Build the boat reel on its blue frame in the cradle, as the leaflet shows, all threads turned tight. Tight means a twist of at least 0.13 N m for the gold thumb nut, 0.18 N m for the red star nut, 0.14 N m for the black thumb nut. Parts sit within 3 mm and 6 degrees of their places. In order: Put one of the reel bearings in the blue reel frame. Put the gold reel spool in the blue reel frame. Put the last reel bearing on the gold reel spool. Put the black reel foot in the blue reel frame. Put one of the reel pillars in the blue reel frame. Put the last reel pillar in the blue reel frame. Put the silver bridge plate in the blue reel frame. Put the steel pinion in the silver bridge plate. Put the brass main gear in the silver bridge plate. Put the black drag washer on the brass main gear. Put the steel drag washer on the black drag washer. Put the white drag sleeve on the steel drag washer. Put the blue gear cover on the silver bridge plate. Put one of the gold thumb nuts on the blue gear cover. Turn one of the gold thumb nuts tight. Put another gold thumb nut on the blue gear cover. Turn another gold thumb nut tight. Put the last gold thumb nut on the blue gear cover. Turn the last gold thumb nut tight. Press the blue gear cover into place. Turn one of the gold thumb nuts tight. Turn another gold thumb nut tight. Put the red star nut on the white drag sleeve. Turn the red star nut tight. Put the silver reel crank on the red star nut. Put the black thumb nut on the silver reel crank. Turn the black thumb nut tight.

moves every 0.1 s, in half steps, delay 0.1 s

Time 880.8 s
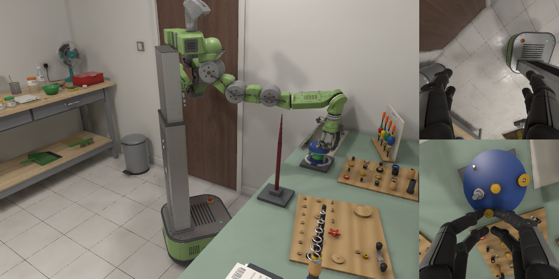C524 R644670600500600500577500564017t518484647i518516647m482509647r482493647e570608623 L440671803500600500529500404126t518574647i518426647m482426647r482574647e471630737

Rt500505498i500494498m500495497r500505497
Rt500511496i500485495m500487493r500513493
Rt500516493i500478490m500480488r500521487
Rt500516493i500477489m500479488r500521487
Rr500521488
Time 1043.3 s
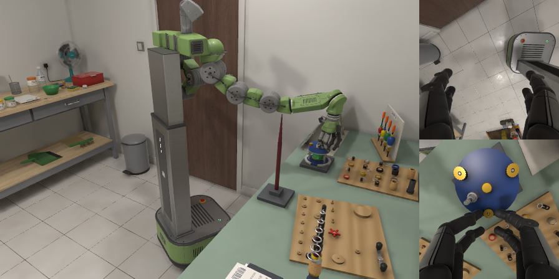C524 R643671599500600500592500540019t518482646i518518646m482517646r482483646e571616624 L412671791500600500547500412126t518574647i518426647m482426647r482574647e456630733

R498466500
R496444502500498500500
R496448508500486500500
R496470514500470500500t500499500
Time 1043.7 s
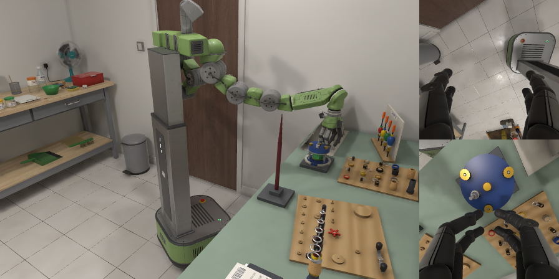C524 R643662600500600500590500544019t518483646i518518646m482517647r482482646e571613624 L412671791500600500547500412126t518574647i518426647m482426647r482574647e456630733

R498488524500444500500
R501498532500420500500
R501504538500404500500
R499504542500398500500
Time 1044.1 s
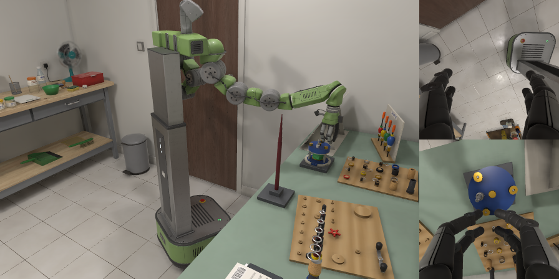C524 R644662605500600500563500577020t518482646i518518646m482517647r482482646e571614626 L412671791500600500547500412126t518574647i518426647m482426647r482574647e456630733

R497506542500396500500
R499506542500396500500
R499506542500396500500
R501506542500396500500
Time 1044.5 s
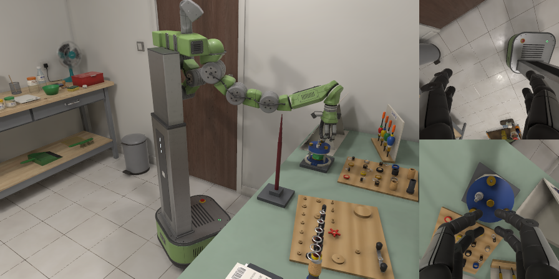C524 R644663613500600500494500600020t518482646i518518646m482517647r482482646e571618631 L412671791500600500547500412126t518574647i518426647m482426647r482574647e456630733

R499508542500396500500
R501506542500398500500
R499508540500402500500
R499510536500412500500
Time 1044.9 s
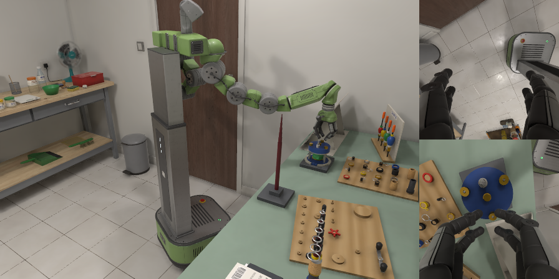C524 R645665623500600500423500563020t518482646i518518646m482517647r482482646e571622636 L412671791500600500547500412126t518574647i518426647m482426647r482574647e456630733

R497520526500434500500
R498524516500458500500
R498518506500480500500
R498508502
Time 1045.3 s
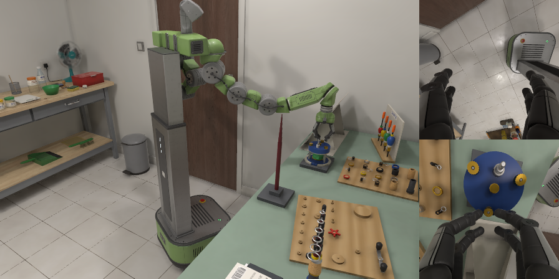C524 R645669627500600500406500534020t518482646i518518646m482517647r482482646e570624638 L412671791500600500547500412126t518574647i518426647m482426647r482574647e456630733

hold
hold
hold
R496500500
Rt500502500i500498500m500497500r500502500
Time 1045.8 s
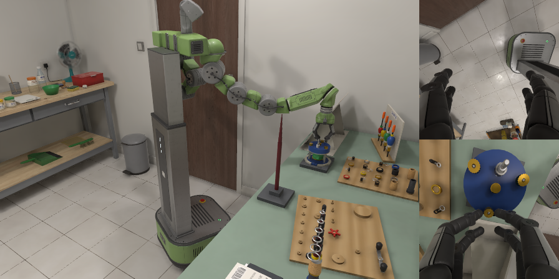C524 R644670627500600500406500533020t518482646i518518646m482517647r482482646e570625638 L412671791500600500547500412126t518574647i518426647m482426647r482574647e456630733

Rt500504500i500496500m500495500r500504500
hold
Rt500499500i500496500m500495500r500504500
Ri500501500m500495500r500504500
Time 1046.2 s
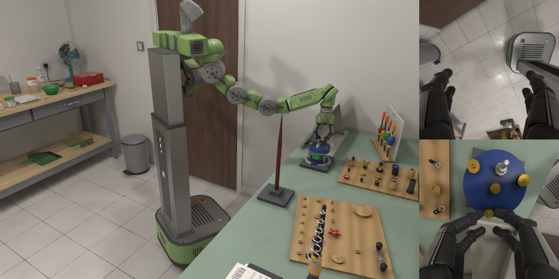C524 R644671627500600500406500533016t518484647i518515647m482513647r482486646e570625638 L412671791500600500547500412126t518574647i518426647m482426647r482574647e456630733

Rm500495500r500504500
Rm500495500r500504500
Rm500495500r500504500
Rm500495500r500504500
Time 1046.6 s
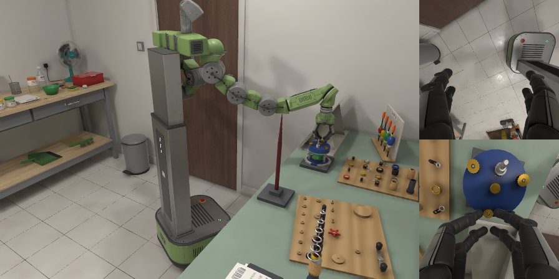C524 R644671627500600500406500533018t518482646i518516647m482508647r482490646e570625638 L412671791500600500547500412126t518574647i518426647m482426647r482574647e456630733

Rr500504500
Rm500499499r500502500
Rt500510496i500485494m500485492r500515493
Rt500501500i500498500m500498499r500503499
hold
Rt500509497i500486494m500484492r500516492
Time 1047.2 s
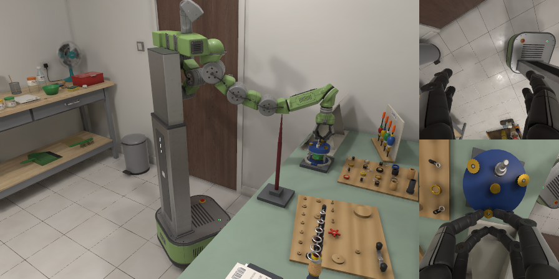C524 R644670627500600500406500533015t518484646i518514646m482505647r482493647e570625638 L412671791500600500547500412126t518574647i518426647m482426647r482574647e456630733

Rt500520490i500471484m500470480r500530481
Rt500526486i500463477m500463472r500537473
Ri500465478m500464473r500536474
hold
R498496502500500498500r500536475
Rt500522489i500468482m500467477r500533478
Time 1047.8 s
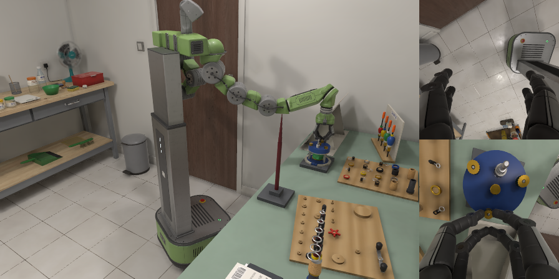C524 R644671626500600500406500533011t518486645i518513645m482504646r482494646e570625638 L412671791500600500547500412126t518574647i518426647m482426647r482574647e456630733

Rt500518492i500473486m500472482r500528483
R498496502500504500500t500520490i500470483m500469479r500532480
R500498502500520500500t500523488i500466480m500466475r500535476
R504498500500534500500t500524487i500465478m500464474r500536474
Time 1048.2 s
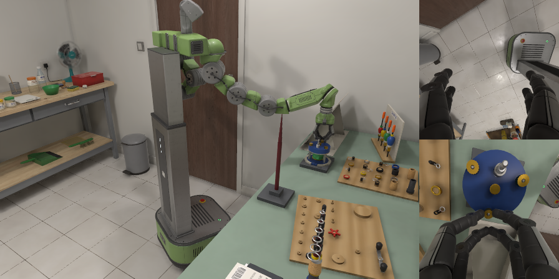C524 R644671626500600500408500538011t518486645i518513645m482504646r482494646e570625638 L412671791500600500547500412126t518574647i518426647m482426647r482574647e456630733

R502496500500526500500i500465479
hold
hold
hold
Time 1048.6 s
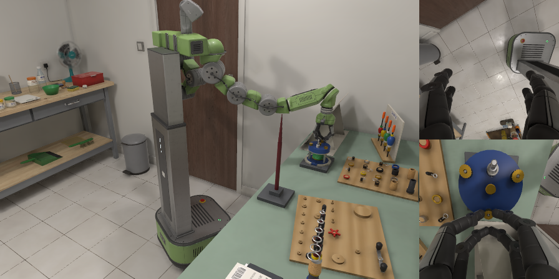C524 R645671626500600500413500549010t518486645i518512645m482504646r482494646e570624638 L412671791500600500547500412126t518574647i518426647m482426647r482574647e456630733

Rt500515494i500477489m500477487r500524487
Rt500503499i500496499m500496498r500504498
Rt500499500i500501500m500501500r500499500
Rt500499500i500501500m500501500r500499500
Rt500498499i500501499m500501499r500499499
Ri500501499m500502499r500498499
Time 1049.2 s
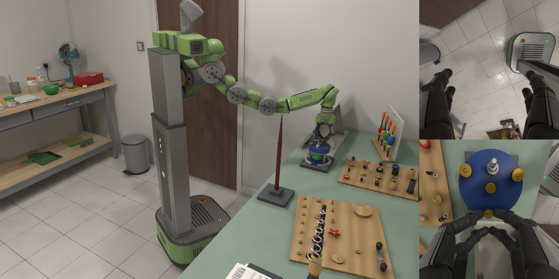C524 R645671626500600500413500549016t518483645i518515646m482506646r482492646e570624638 L412671791500600500547500412126t518574647i518426647m482426647r482574647e456630733

Rt500498499i500501499
Rt500499500m500501500r500499500
Rt500501500
Rt500501501i500500501m500504501r500496501
Ri500501501m500509501r500492501
Rm500509501
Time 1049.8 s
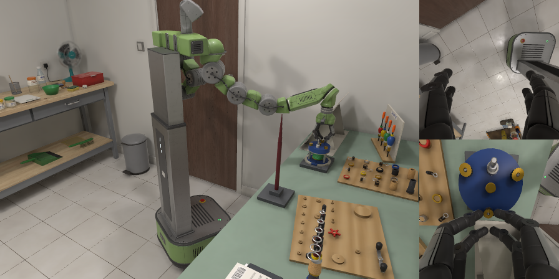C524 R645671626500600500413500549018t518483645i518516645m482508646r482490646e570624638 L412671791500600500547500412126t518574647i518426647m482426647r482574647e456630733

Rt500500501m500507500
R498496502
R498486502i500501501m500502500
R498478500r500499500
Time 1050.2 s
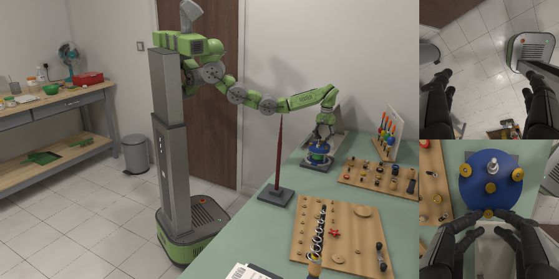C524 R645670626500600500413500549018t518482646i518517646m482517646r482483647e570624638 L412671791500600500547500412126t518574647i518426647m482426647r482574647e456630733

R496474500
R496478500
hold
Rt500499500
